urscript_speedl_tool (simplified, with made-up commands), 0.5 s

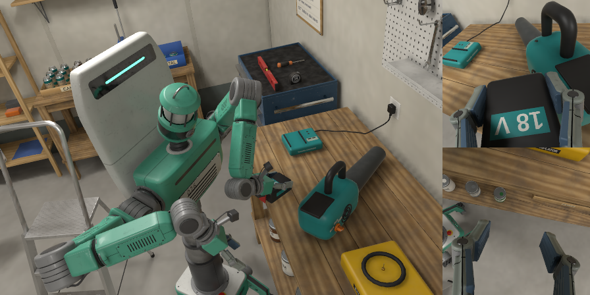R -89 869 691, 49 87 7, 17 -1 -99, 63. L 80 950 1081, 72 40 57, 62 1 -79, 69. Base. Camera 2057, -9 58 81, 99 15 0

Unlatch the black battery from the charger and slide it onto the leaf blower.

right: speedl(in_tool([0.001, 0.000, 0.001, 0.00, 0.00, 0.00]), a=5)
right: rq_move(117)
left: speedl(in_tool([-0.011, -0.007, 0.022, 0.29, -0.02, -0.14]), a=5)
left: rq_move(125)
set_base([0.000, 0.000, 0.000])
